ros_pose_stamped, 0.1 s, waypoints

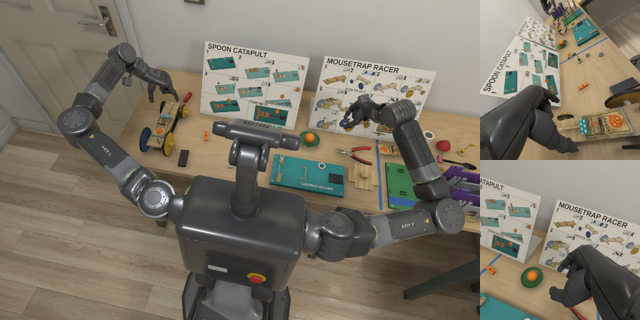R 516 -278 209, 0 41 -91, 100 0 0, 19, tips 15 23 124, 15 71 126, 6 43 74, -10 41 66, -22 40 59. L 514 405 164, 0 0 -100, -30 95 0, 56, tips 15 2 125, 15 -96 126, 6 -43 74, -10 -40 66, -21 -39 60. Base. Camera -267 -39 1023, 55 10 -83, 21 -98 2
right_pose: {position: {x: 0.5163, y: -0.2782, z: 0.2090}, orientation: {x: -0.691, y: -0.692, z: -0.147, w: 0.148}}
right_gripper: {position: 0.0189}
right_thumb: {thumb_x: 0.0148, thumb_y: 0.0231, thumb_z: 0.1241}
right_index: {index_x: 0.0151, index_y: 0.0708, index_z: 0.1255}
right_middle: {middle_x: 0.0065, middle_y: 0.0432, middle_z: 0.0740}
right_ring: {ring_x: -0.0099, ring_y: 0.0408, ring_z: 0.0661}
right_little: {little_x: -0.0215, little_y: 0.0395, little_z: 0.0591}
left_pose: {position: {x: 0.5140, y: 0.4048, z: 0.1645}, orientation: {x: 0.153, y: -0.988, z: 0.002, w: 0.000}}
left_gripper: {position: 0.0565}
left_thumb: {thumb_x: 0.0150, thumb_y: 0.0018, thumb_z: 0.1252}
left_index: {index_x: 0.0153, index_y: -0.0958, index_z: 0.1262}
left_middle: {middle_x: 0.0061, middle_y: -0.0434, middle_z: 0.0738}
left_ring: {ring_x: -0.0102, ring_y: -0.0403, ring_z: 0.0656}
left_little: {little_x: -0.0213, little_y: -0.0388, little_z: 0.0595}
base: {forward: 0.0000, left: 0.0000, turn_left: 0.000}

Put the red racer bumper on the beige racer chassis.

right_pose: {position: {x: 0.5170, y: -0.2783, z: 0.2084}, orientation: {x: -0.691, y: -0.693, z: -0.146, w: 0.146}}
right_gripper: {position: 0.0188}
right_thumb: {thumb_x: 0.0149, thumb_y: 0.0229, thumb_z: 0.1241}
right_index: {index_x: 0.0150, index_y: 0.0706, index_z: 0.1256}
right_middle: {middle_x: 0.0064, middle_y: 0.0430, middle_z: 0.0735}
right_ring: {ring_x: -0.0099, ring_y: 0.0408, ring_z: 0.0663}
right_little: {little_x: -0.0213, little_y: 0.0395, little_z: 0.0584}
left_pose: {position: {x: 0.5721, y: 0.3985, z: 0.1617}, orientation: {x: 0.299, y: -0.954, z: -0.001, w: 0.000}}
left_gripper: {position: 0.0488}
left_thumb: {thumb_x: 0.0151, thumb_y: -0.0055, thumb_z: 0.1249}
left_index: {index_x: 0.0154, index_y: -0.0877, index_z: 0.1259}
left_middle: {middle_x: 0.0061, middle_y: -0.0434, middle_z: 0.0731}
left_ring: {ring_x: -0.0103, ring_y: -0.0403, ring_z: 0.0664}
left_little: {little_x: -0.0206, little_y: -0.0389, little_z: 0.0589}
base: {forward: 0.0000, left: 0.0001, turn_left: 0.000}
